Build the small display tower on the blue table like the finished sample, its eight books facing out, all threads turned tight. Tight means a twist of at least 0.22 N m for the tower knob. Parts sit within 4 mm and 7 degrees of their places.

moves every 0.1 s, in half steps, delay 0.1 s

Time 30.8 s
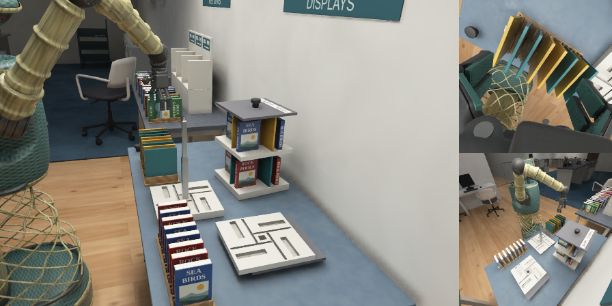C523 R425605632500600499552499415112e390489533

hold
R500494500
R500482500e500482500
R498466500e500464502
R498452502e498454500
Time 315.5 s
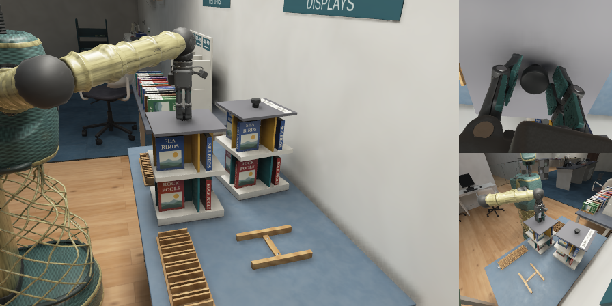C523 R461584546500600500479500598049e398539443

R501498502499434498500
R501498502499474498500
hold
R499500502500500500460
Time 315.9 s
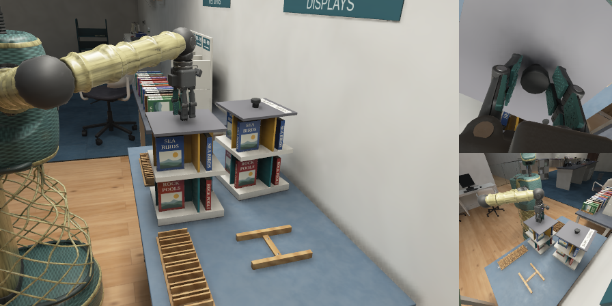C523 R461584546500600500443500582049e398540443

R499500502498500501460
R498498501498500501460
R498498501500500500490
R498498501500500500490
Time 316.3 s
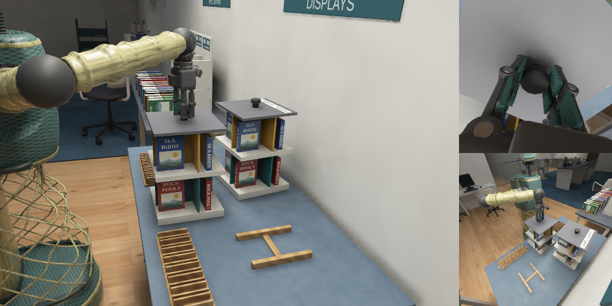C523 R461584546500600500443500582037e398539443

R498498501500500500490
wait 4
R498498501500542500500e502504501
R498498501501584502500
R498498501501600502500
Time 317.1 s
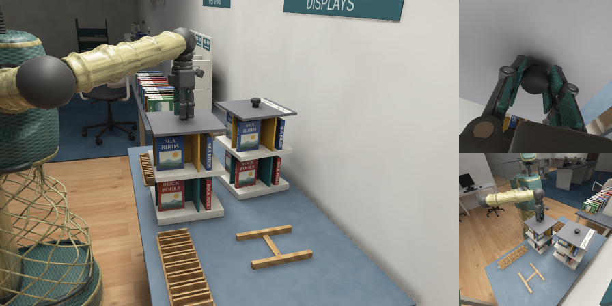C523 R461584546500600500462500592036e398540443

R498498501502600501500
R499498502502600501500
R499498502502600501500e498498499
R499498502502600501500
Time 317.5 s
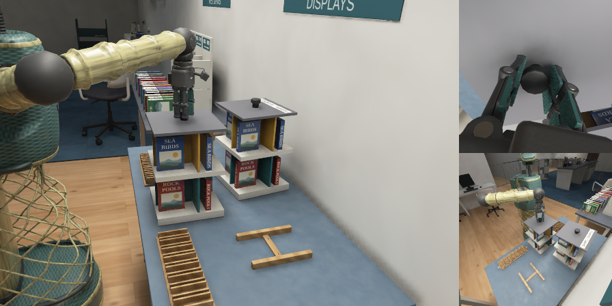C523 R461584546500600500536500593036e397538444

R499498502502600501500
R499498502502600499500
R499498502500600500500e498496499
R499498502500596500500
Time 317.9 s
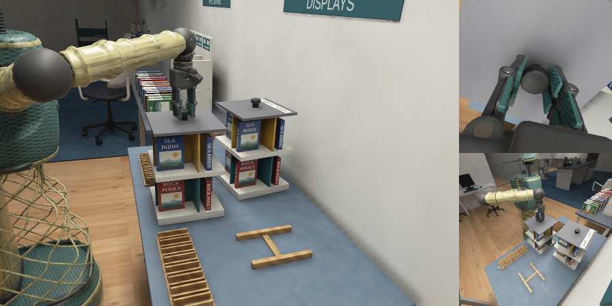C523 R461584545500600500590500543036e397536444

R499498502500572500500
R499498502502546499500
R499498502502536499500
R499498502500534500500
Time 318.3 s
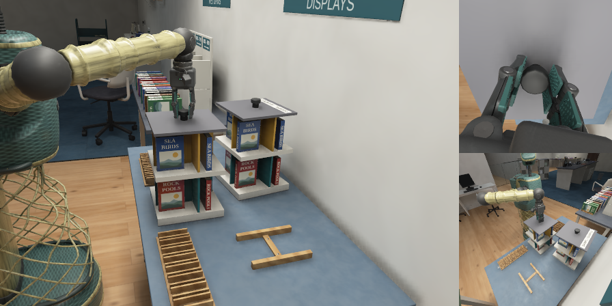C523 R461584545500600500600500495036e396535444

R499498502501532502500
R499498502501532502500e502502501
R499498502501548502500
R499498502501576502500
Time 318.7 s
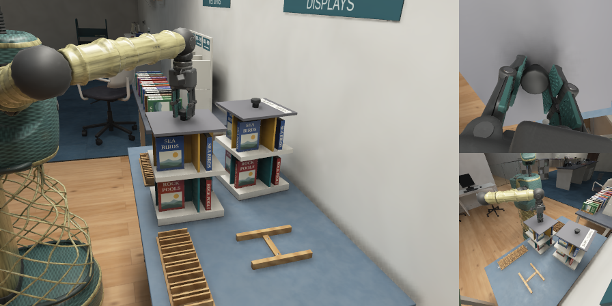C523 R461585545500600500595499469036e396535444

R501498502502594501500
R501498502502598501500e498494501
R501498502502600501500
R501498502502602501500
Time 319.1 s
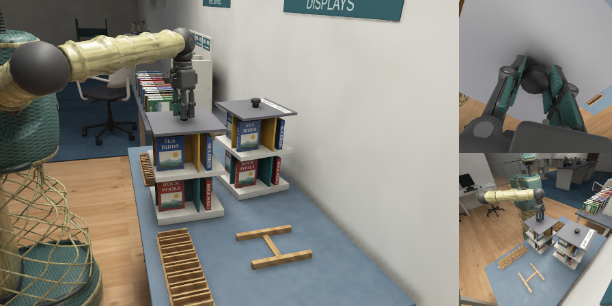C523 R461585546501600499553499415036e396533444

R501498502502604501500e499494502
R501498502504604501500
R501498502504604501500
R501498502504604501500e496492501
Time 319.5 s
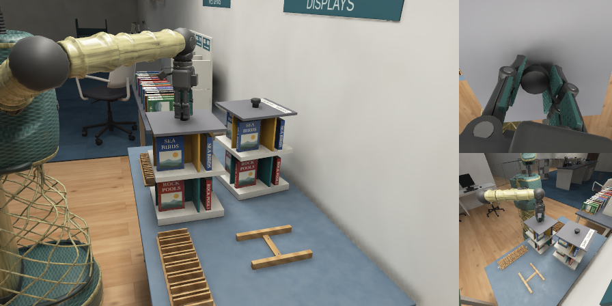C523 R461585546500600498478499402036e395530445

R501498502504606501500
R501498502504606499500e493494498
R501498502502604499500
R499498502502584499500
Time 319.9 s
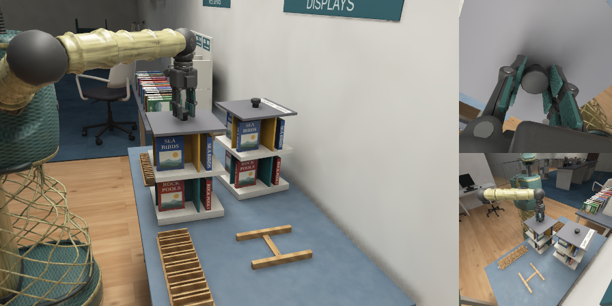C523 R461585546499600499415499448036e395527445

R499496502502554499500e498498499
R499496502500538500500
R499496502500534500500
R499496502500534500500
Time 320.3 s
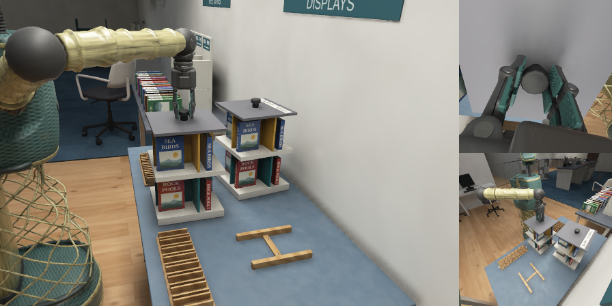C523 R461585546499600500401499487036e394526445

R499496502500534500500
R499496502500528500512
R499496502500514500500
R499498502500504500500
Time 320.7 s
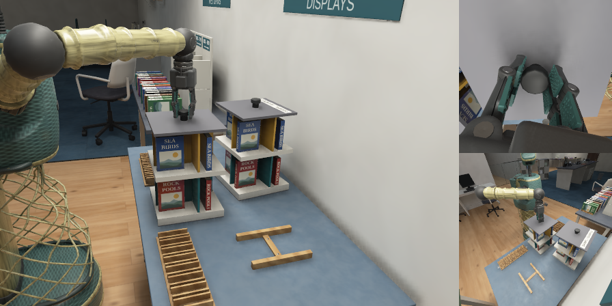C523 R461584546500600500400500509044e393524446

hold
R500500500500484500500e501512496
R500498500499444498500
R498498501499410498500
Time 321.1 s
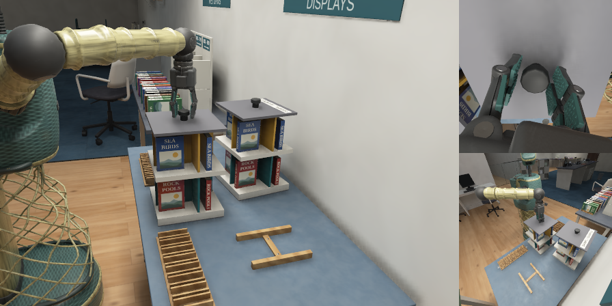C523 R461584546500600500400500499049e394525446

R498500501500396500500e507520496
R499500502500394500500
R500502500499396498500
R500500500499396498500e503514497
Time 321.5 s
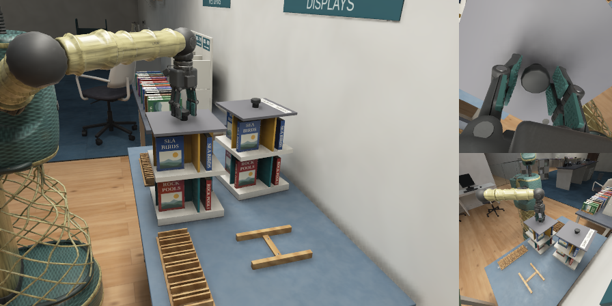C523 R461584546500600500429500429049e395528445

R498498501499396498500
R499498502499396498500
R499500502498396499500e506512500
R500500500498396499500
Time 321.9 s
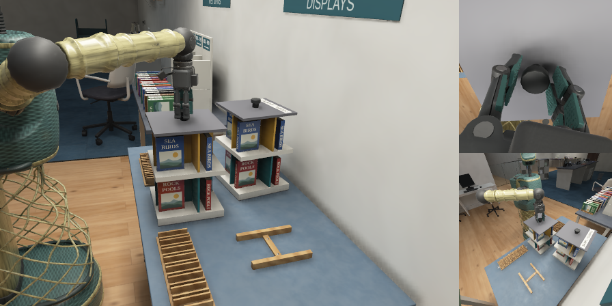C523 R461584546500600500501500400049e395531444

R500500500500398500500
R498498501500400500500
R499498502499400498500e504512499
R499498502499400498500
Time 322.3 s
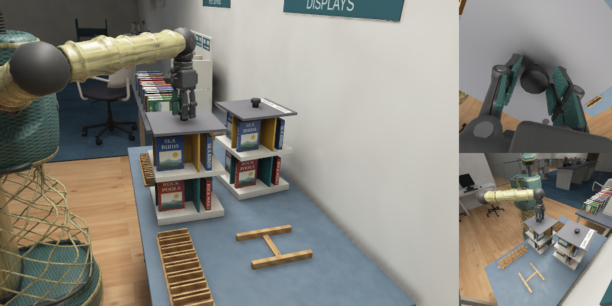C523 R461584546500600500570500429049e396533444

R500500500499400498500
R500500500499400498500e504510499
R499498502498400499500
R499498502498400501500
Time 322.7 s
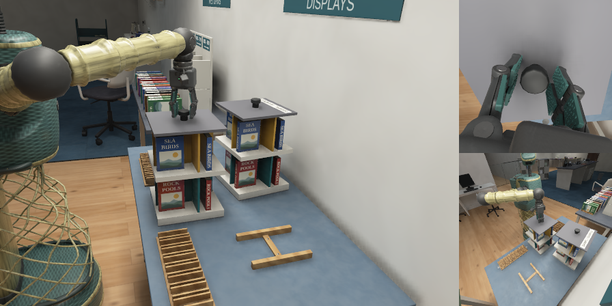C523 R461584546500600500600500497049e396535444

R498500501500402500500e501512498
R498498501499400498500
R500500500499400498500
R501500502500400500500
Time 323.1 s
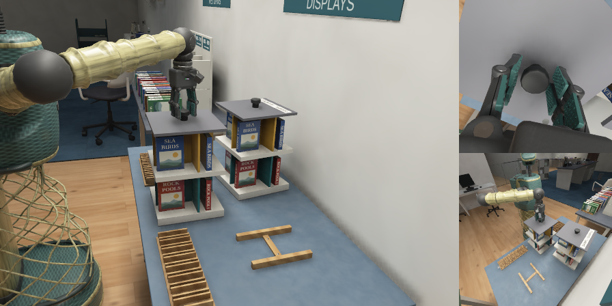C523 R461584546500600500575500567049e397537444

R499500502500402500500e504512499
R498498501499400498500
R500500500499400498500
R501498502499400498500
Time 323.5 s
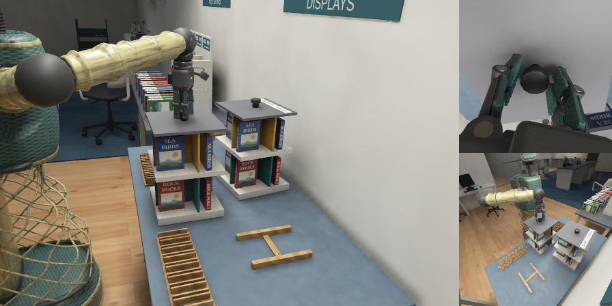C523 R461584546500600500509500600049e398539443

R499498502499400498500e502508499
R498498501500414500500
R498500501500452500500
R501500502500484500500
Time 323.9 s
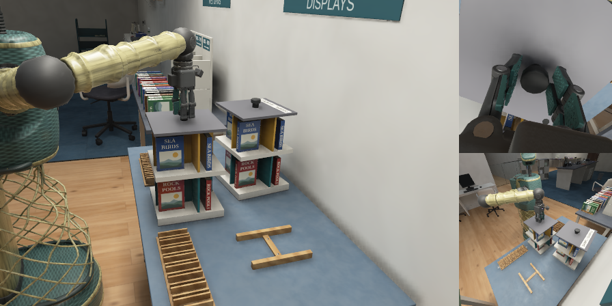C523 R461584546500600500445500584049e398540443

hold
R498498501500500500460
R498498501500502500460
R498498501500502500460
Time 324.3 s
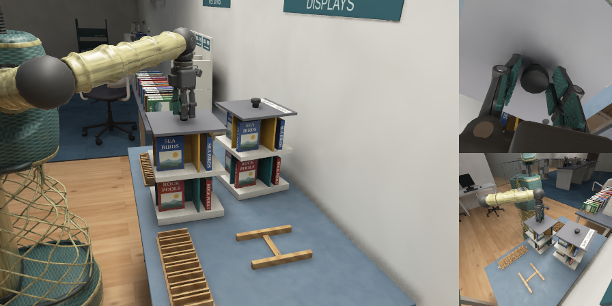C523 R461584546500600500443500582042e398540443

R499500502500500500490
R499500502500500500490
R499500502500500500490
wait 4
R499500502500542500500
R499500502500584500500e500500500
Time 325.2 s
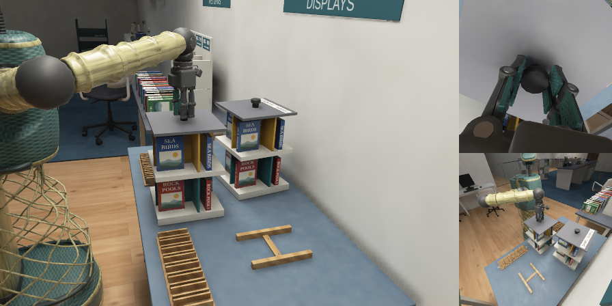C523 R461584546500600500443499582037e398540443

R499500502501598502500
R499500502501600502500
R499500502501600502500
R499500502501600502500e501496502
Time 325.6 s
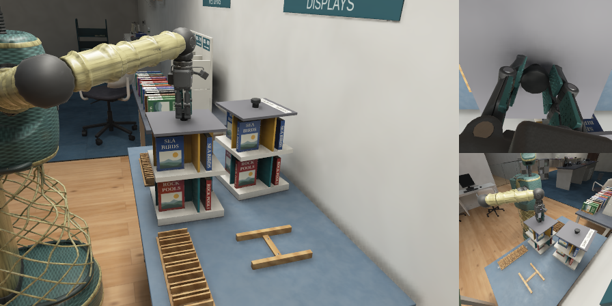C523 R461584546500600500508500600037e397539443

R499500502501586502500
R499500502501560502500
R499500502501542502500
R499498502501536502500
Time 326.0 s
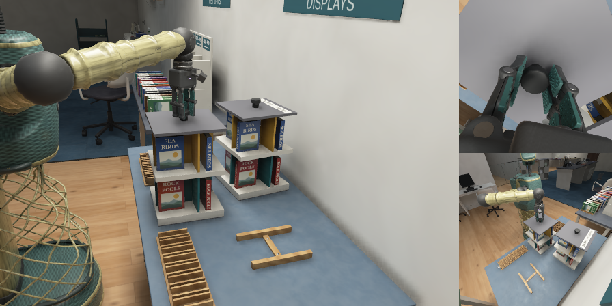C523 R461584546500600500565500576037e397537444

R499498502501534502500
R499498502501532502500
R499498502501536502500
R499498502501558502500e499502498
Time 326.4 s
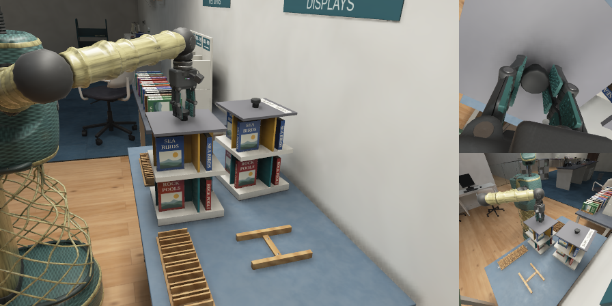C523 R461584546500600500582500557037e397536444

R499498502502584501500
R499498502502596501500
R499498502501600502500
R499498502501600502500
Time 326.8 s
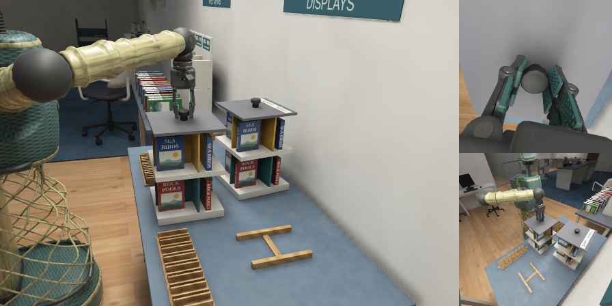C523 R461584546501600500600499503037e397536444

R499498502501600502500e500496500
R499498502502600501500
R499498502503602503500
R499498502503594503500
